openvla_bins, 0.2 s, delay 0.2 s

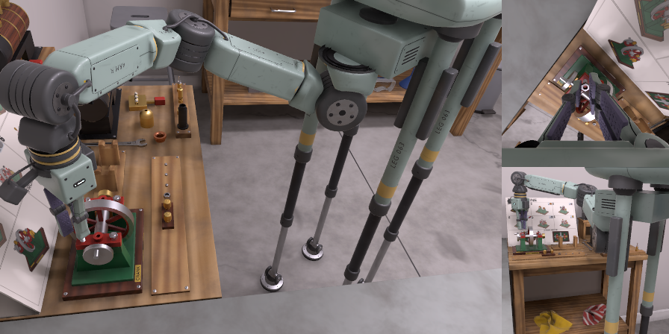R -280 93 667, -9 75 65, -79 -45 42, 13. Base. Camera 666, 9 -75 -65

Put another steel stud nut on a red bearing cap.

128 131 131 128 128 128 22 128 128 128
